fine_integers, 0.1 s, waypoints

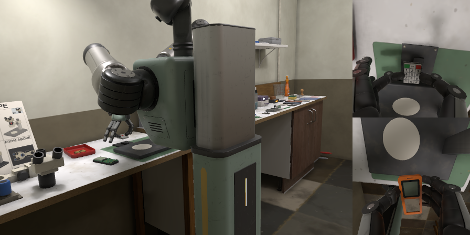R 330 -131 89, -1 -1 -100, 22 -97 1, 43, tips 0 -31 145, 23 30 147, 0 29 147, -23 29 147. L 579 -90 47, 0 2 -100, 5 -100 -2, 27, tips 0 25 129, 23 -87 140, 0 -20 131, -23 -87 140. Base. Camera -578 661 372, 70 -69 -17, -70 -71 -4
32970,-13149,8861,31152,3534,-115,4267,0,-3118,14462,2303,2951,14656,0,2919,14665,-2303,2920,14660,57864,-9050,4712,-31207,-838,-85,2717,0,2463,12920,2303,-8697,14042,0,-2024,13122,-2303,-8697,14041,0,0,0

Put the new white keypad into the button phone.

33056,-13081,8849,31137,3529,-112,2739,0,-1614,14063,2303,2199,14491,0,1779,14402,-2303,1969,14454,52062,-2746,5665,-31273,-691,-80,1232,0,2173,12738,2303,-8662,14061,0,-1434,12876,-2303,-8662,14061,3,-57,-4
